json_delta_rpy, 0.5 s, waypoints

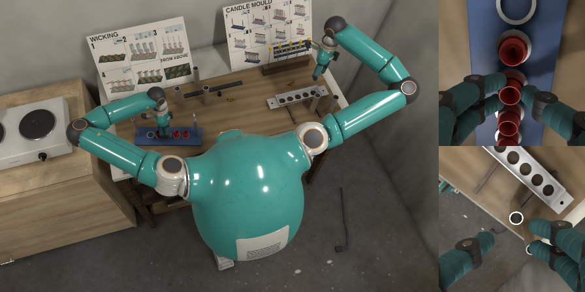R 332 -403 1124, 1 0 -100, 69 -72 1, 31, tips 0 -25 145, 12 23 147, -12 23 147. L 367 221 917, -6 -1 -100, 96 -29 -5, 12, tips 0 16 145, 12 -13 147, -12 -14 148. Base. Camera -428 188 2193, 46 -11 -88, -27 -96 -2

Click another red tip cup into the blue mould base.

{"right": {"position": {"x": 0.0, "y": 0.0, "z": -0.8}, "rotation": {"roll": 0.0, "pitch": 0.1, "yaw": 0.0}, "grip": 0.25, "thumb": {"thumb_x": 0.0, "thumb_y": -0.1, "thumb_z": 0.0}, "index": {"index_x": 0.0, "index_y": 0.1, "index_z": -0.1}, "middle": {"middle_x": 0.0, "middle_y": 0.6, "middle_z": -0.1}}, "left": {"position": {"x": 0.0, "y": -0.2, "z": 2.1}, "grip": 0.25, "thumb": {"thumb_x": 0.0, "thumb_y": 9.4, "thumb_z": 0.0}, "index": {"index_x": 0.0, "index_y": -10.8, "index_z": 0.2}, "middle": {"middle_x": 0.0, "middle_y": -10.5, "middle_z": -0.8}}, "base": {"forward": -0.1, "left": 0.0, "turn_left": 0.0}}
